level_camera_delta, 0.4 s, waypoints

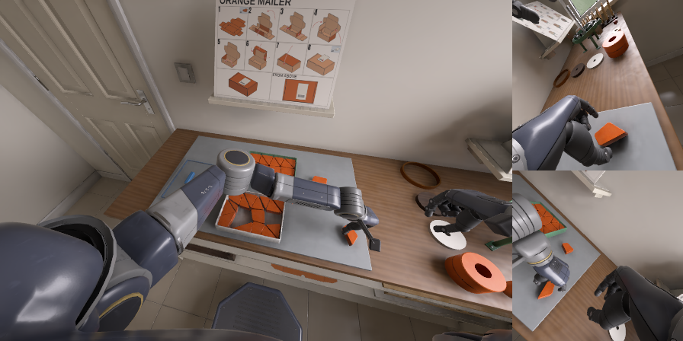R 444 406 178, 0 100 0, 5 0 100, 12, tips 15 27 125, 15 65 125, 7 44 74, -10 40 66, -22 39 60. L 348 597 227, 0 100 -1, -98 0 -21, 40, tips 15 -9 125, 15 -85 126, 6 -43 74, -10 -40 66, -21 -39 60. Base. Head 13 50. Camera 669, 0 77 64, 100 0 0

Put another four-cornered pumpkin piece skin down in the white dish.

R500500500500500500501t500500500i500500500m500500500r500500500l500500500 L501530501500498500494t500496500i500504500m500500499r500500500l500500500 B500500500
